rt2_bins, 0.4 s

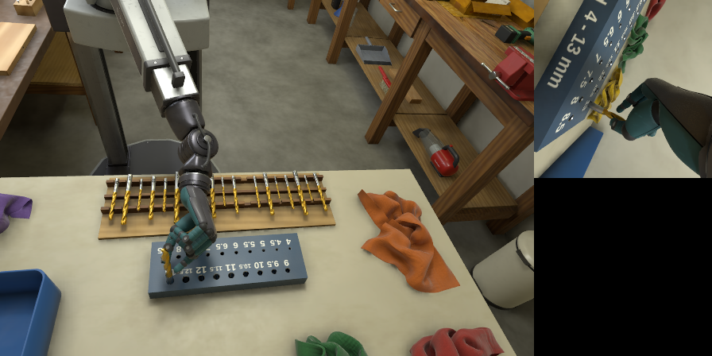R 709 106 899, 65 -69 -31, 72 69 -3, 0, tips 21 34 123, 22 63 123, 6 29 74, -9 26 81, -17 28 71. Base. Camera 988 141 1468, -61 24 -75, 19 97 15

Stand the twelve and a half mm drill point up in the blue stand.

0 108 137 139 149 176 146 255 128 128 128 128 128 128 128 128 128 128 128 128 128 128 128 128 128 128
